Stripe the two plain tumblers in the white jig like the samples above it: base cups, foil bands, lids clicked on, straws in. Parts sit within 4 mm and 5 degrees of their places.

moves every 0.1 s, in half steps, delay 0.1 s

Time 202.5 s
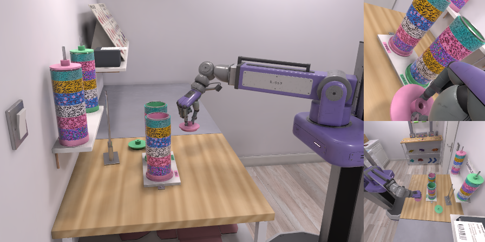C520 R507616574500600500419500441003t516528621i516561622m507532571r492528565l483531557e551568584

R483390460499530502500
R482396445500532500500
R481402429500536500500
R483418417499538502500
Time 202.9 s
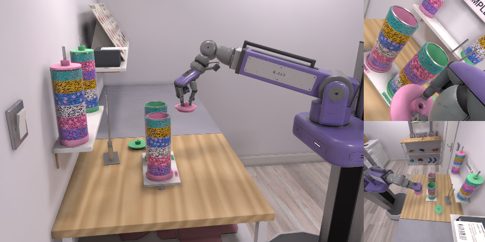C520 R504594567500600501409500459003t515528621i517561622m507533570r492528565l483531557e551550574

R487432406499540502500t502519493i502484495
R491448401499540502500
R495464401500542500500t503520493
R484482407500540500500t503521492i503481494
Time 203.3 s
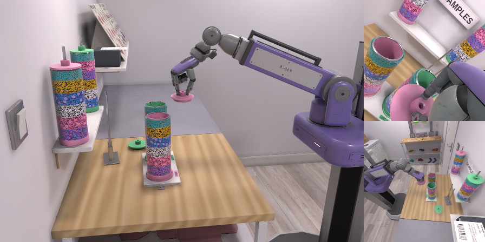C520 R501579548500600501401500486003t515529621i516562622m507533570r492528565l483531557e551539554

R458494411499538502500
R434504417497534501500
R422512421497532501500i502480493
R429516432499528502500
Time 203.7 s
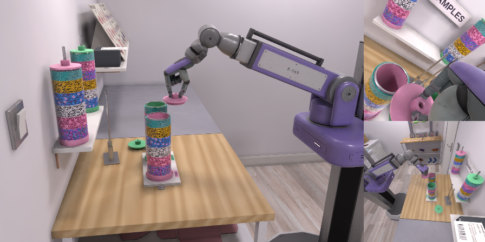C520 R495577532499600501401499510003t516530621i518562622m507533570r492528565l483531557e545537533

R445514446499520502500
R467510467500512500500
hold
hold
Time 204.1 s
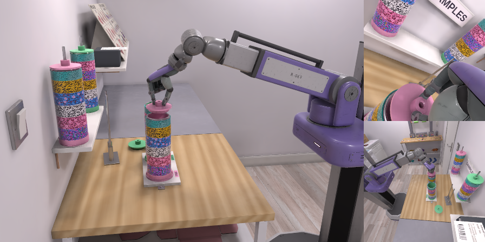C520 R481581518500600501404500528003t516530621i517562622m507533570r492528565l483531557e532538520

R503498503499500502500
R501498503
hold
hold
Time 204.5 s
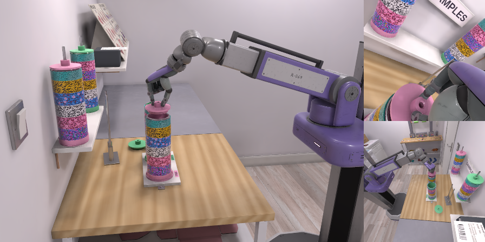C520 R481581518499600501404499529003t516530621i517562622m507533570r492528565l483531557e532539519

hold
hold
R502498505
hold
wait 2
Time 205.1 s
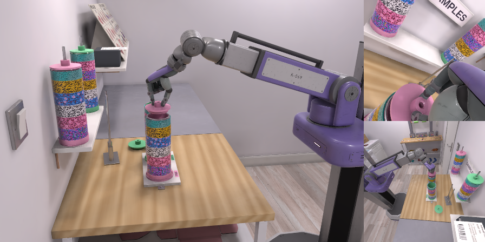C520 R481581518499600501404499529003t516530621i517562622m507533570r492528565l483531557e532539519

R501512498499500497500
R501524498
R501528498
R502524501
R502524501
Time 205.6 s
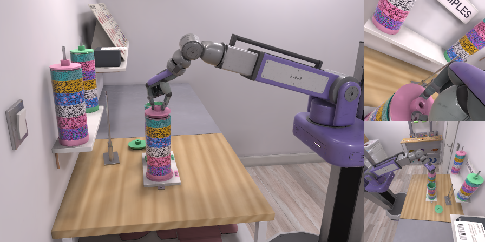C520 R481585517500600501404500529003t516530621i517562622m507533570r492528565l483531557e532542519

R501524503
R501524503
R499530502
R499530502t502518494i503478493
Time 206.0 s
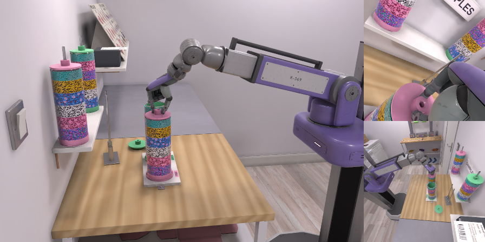C520 R481588517500600500404500529002t516531620i517563622m507533570r492528565l483531557e532544519

hold
hold
R498528499
R498516499
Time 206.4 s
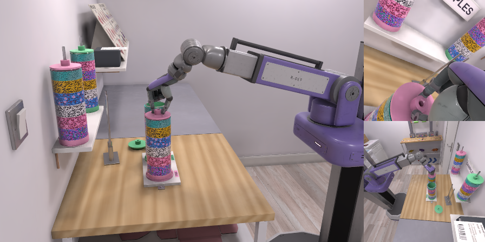C520 R481588518499600500404499529002t517531620i519563623m507533570r492528565l483531557e532545519

R498502499
R498488499
R500476500
R502476501t501520492i500479493
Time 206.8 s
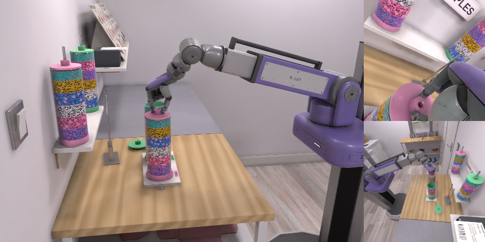C520 R481587517501600501404500529003t516530621i519562622m507533570r492528565l483531557e532544519

hold
hold
hold
hold
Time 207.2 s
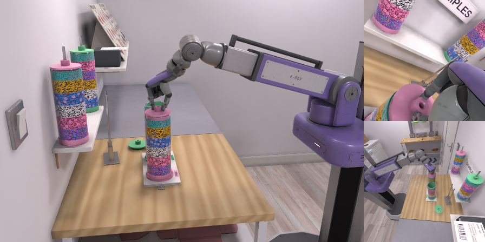C520 R481585517500600501404500529003t515530621i516562622m507533570r492528565l483531557e532542519

R501506503
R501516503t502516495i502484496
Rt501505499i501495499r500500499
R502498501t500499500i501500500r500500499
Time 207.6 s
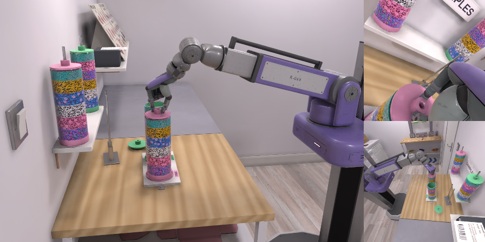C520 R481587517500600501404500529003t515530621i516562622m507533570r492528565l483531557e532543519

Ri500501500r499500500
Rt500500499i500501500r499500500
Rt500499500r500500499
Rt500497500i500503500r500500499
Rt500494500i499507500m500500504r500500503l500499504
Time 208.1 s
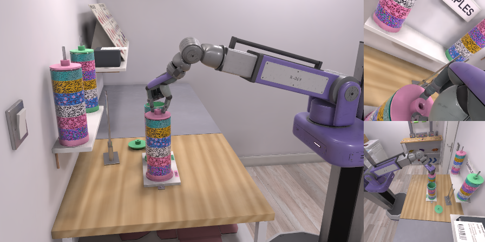C520 R481587517500600501404500529006t515527621i516565622m507533570r492528565l483531557e532543519

Ri499507500m500501506r500501506l499500505
Rt500497500m500502511l500500506
R501488504t500499501i500503501m500501506l500500506
R499470508m500500507r499502507l500501509
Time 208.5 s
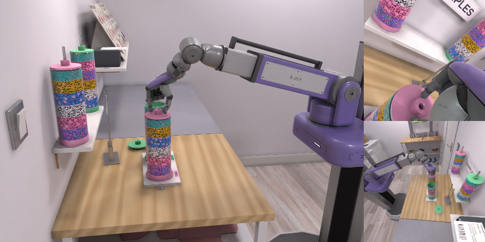C520 R481587517500600501404500529015t515522621i515571623m507534576r492529570l482531561e532543519

R492458527500496500500t500498500i500503500m499501506
R480454555500488500500t500498500
R467460580498484499500
R460474594500480500500m500501502
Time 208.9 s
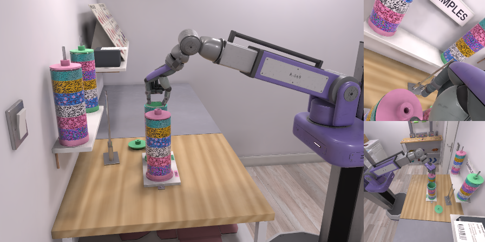C520 R479580522500600501403500525019t515521622i515575623m506535584r491531578l482531569e530537524

R458488600499478502500m500501502l500501501
R459498604499478502500
R459510602499478502500m500501501
R460524600500478500500
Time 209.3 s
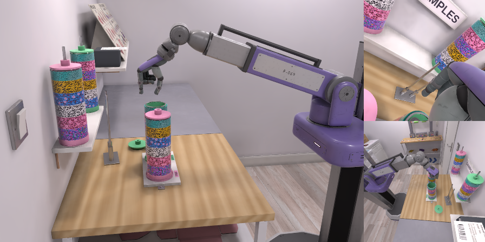C520 R470577542500600500401500511021t515520622i515575623m506536587r491531578l482532570e522534544

R462540595502478501500
R465552587501480503500
R469564580499480502500
R474574572499482502500
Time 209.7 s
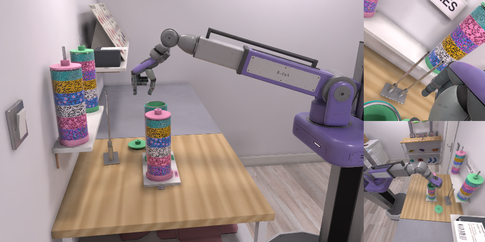C520 R463583559500600500400500497021t515520622i515575623m506536587r491531578l482532570e514540563

R478584562500482500500
R480592555502484501500
R482596545502486501500
R486600540499486502500
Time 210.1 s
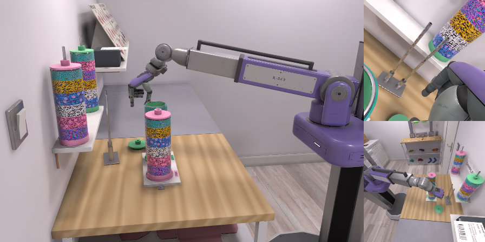C520 R457601574500600500402500482021t515520622i515575623m506536587r491531578l482532570e508555578

R487600536499486502500
R489598536500488500500
R491582531500490500500
R494562523500492500500
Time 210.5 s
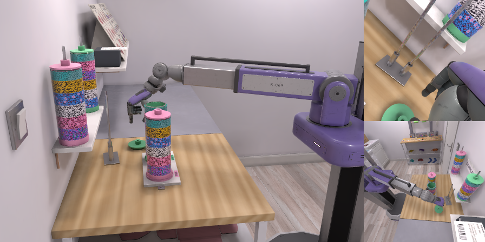C520 R453622582500600500404500472021t515520622i515575623m506536587r491531578l482532570e504572587

R497538514
R499516504
hold
hold
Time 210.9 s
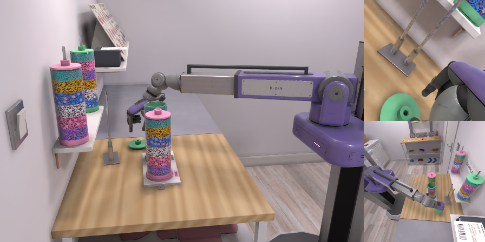C520 R452632585500600500405500469021t515520622i515575623m506536587r491531578l482532570e502580591

R502496501
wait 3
R503496499
hold
hold
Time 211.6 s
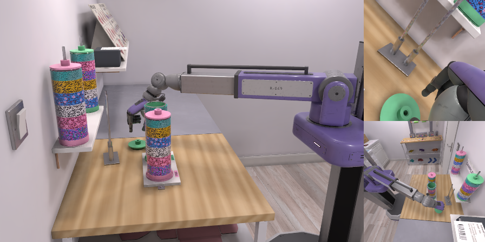C520 R452631585500600500405500469021t515520622i515575623m506536587r491531578l482532570e502580590

hold
hold
R500514500
R500532500500498500500
R501548498
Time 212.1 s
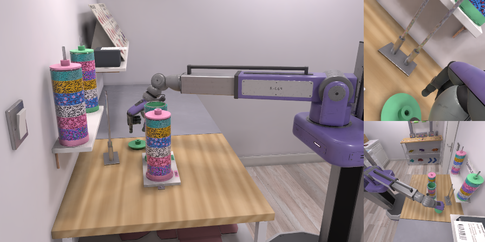C520 R452632585500600500405500469021t515520622i515575623m506536587r491531578l482532570e502581590

R503554499
R503550499
R502538501
R502518501
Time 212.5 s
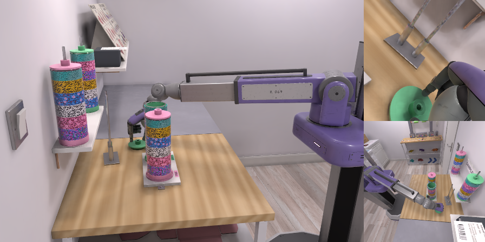C520 R452643585500600500405500468021t515520622i515575623m506536587r491531578l482532570e502590590

R502504501
hold
Rt500503500i500490499
Rt500506500i500488499
Rt500510500i500490499
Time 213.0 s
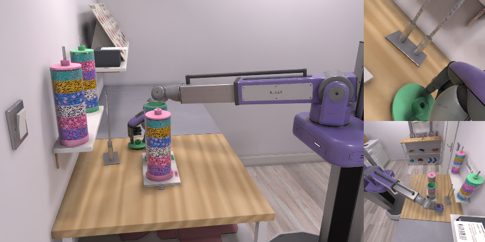C520 R452645585500600500405500468018t515521622i515570623m506536587r491531578l482532570e502592590

Rt500511500i500496500
Rt500502499
Rt501508497i502489498m500499497r500499497l501500498
Rt502514494i503480495m500498496r500499496l501499496
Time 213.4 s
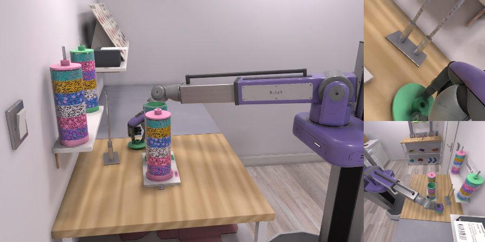C520 R452645585500600500405500468008t515528622i515566623m506536587r491531578l482532570e502592590

Rt502517494i503480494m500498496r500499496l502499496
Rt502520493i503478493m500498496r500499496l502500496
Rm501498496r500499496l502500496
Rt502521493m501498496r500499496l501499496
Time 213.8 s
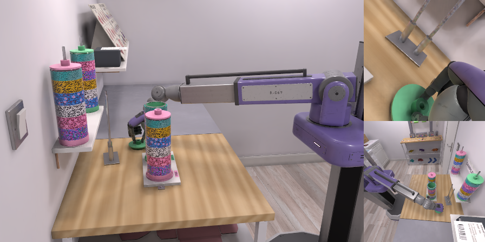C520 R452645585500600500405500468004t515529621i516561622m506534582r491530574l483531564e502592590

Rm500499496r500499496l500499496
Rm500499496r500499496l500499496
R500496500m500499496r500499496
R502478501i504479493m500499496r500499496l501500498
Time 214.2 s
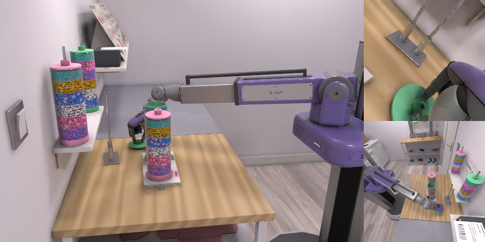C520 R452645585500600500405500468003t514530621i516562622m507532577r492529569l483530559e502592590

R503452499t503520492m500499496r500500496l500501498
R504422495500504500500
R506400489500508500500m500500497r500500497
R510386484501512503500
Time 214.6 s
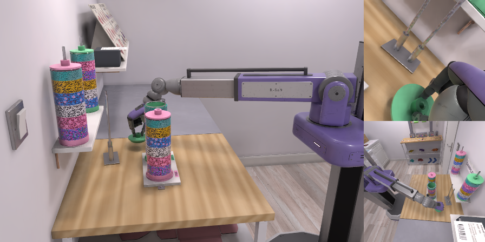C520 R453634584500600500405500470002t514530621i518562622m507531573r492528566l483531557e502585590

R511382481501514503500t504520493m500501498r500501497
R511380481499516502500
R509384482499516502500
R511382481499516502500
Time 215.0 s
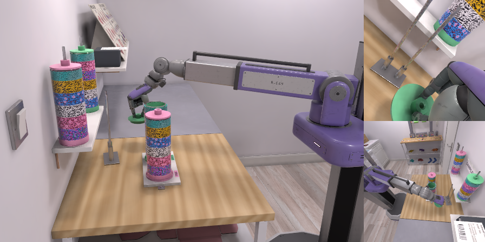C520 R454610581498600500402498480003t515529621i518562622m507532571r492529564l483531556e506565584

R513384475500518500500
R522388468500520500500t505521492m500500499
R531398456501524503500
R546418438501530504500
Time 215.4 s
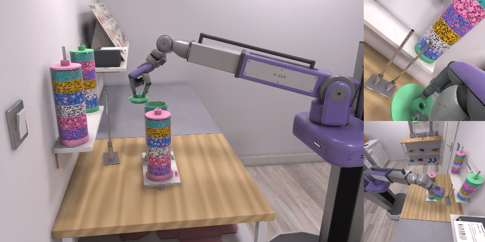C520 R457590576498600501400498491003t515529621i518561622m507532570r492529564l483531556e509546577

R560442422501534504500
R567476414501536504500
R568502416499534502500
R557516431499528502500
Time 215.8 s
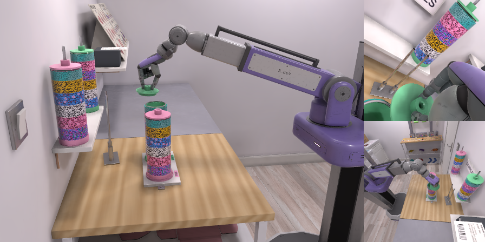C520 R469578559495600502402494517003t516529621i518561622m507532570r492529564l483531556e522537558

R540516453500518500500
R519510477500510500500
R506504494
R502500501
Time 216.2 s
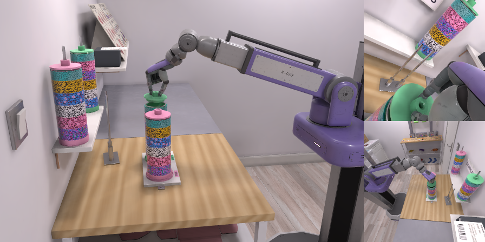C520 R476581551494600503404494529003t516529621i518561622m507532570r492529564l483531556e531540546

hold
hold
R499510504499498491500
R496522505499498485500
R496528505500500487500t505521492
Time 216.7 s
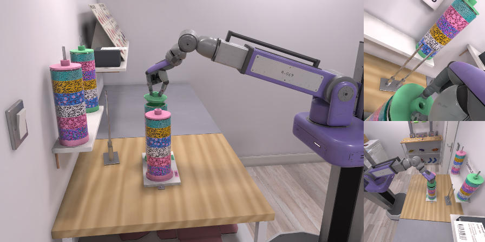C520 R476582551496600503404496529003t516529621i518561622m507532570r492529564l483531556e530540546

R499526502
R502524501501500498500
R502522501
R501522503
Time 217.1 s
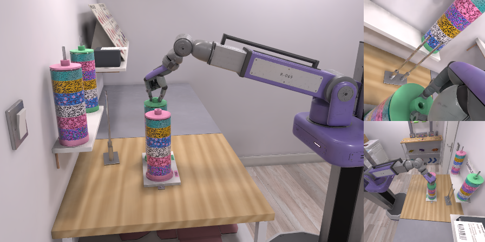C520 R476587551502600503404501529003t518529621i518561622m507532570r492529564l483531556e527543546

R499530502
Rt500519493i502478493
hold
R498530499
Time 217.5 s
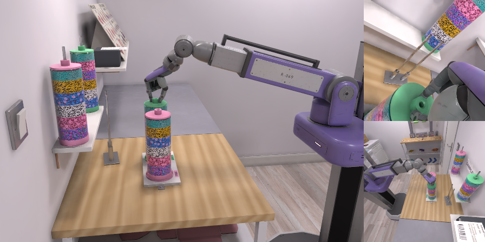C520 R476588551501600503404501528002t518530621i518562622m507532570r492529564l483531556e527544546

R498526499
R498516499
R500502500
R501486498
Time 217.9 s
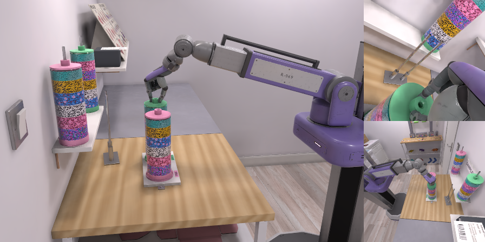C520 R476588551502600503404501529003t518529621i520561622m507532570r492529564l483531556e526544546

R501476498
R502476501
Rt505520493i498483494
Rt506518494i498485495
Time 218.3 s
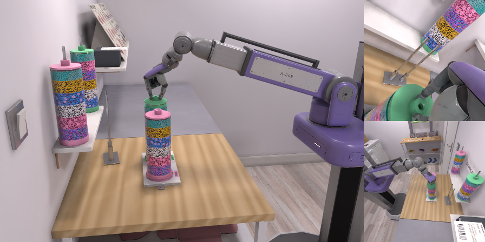C520 R476585551502600503404501529003t514528621i521560622m507532570r492529564l483531556e527541546

Rt506517495i498486496
Rt504519494i501483495
Rt502521492i502480493
R502500501
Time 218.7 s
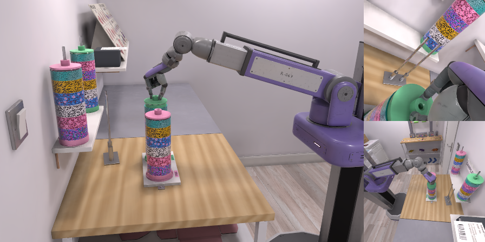C520 R476585551502600503404501528004t518528622i516560622m507532570r492529564l483531556e527541546

R502510501i503481494
R502514501t501513496i502488497r500500499
Rt500502500i500498500r500500499
R502496501t500499500i500499500r499500500l499500500
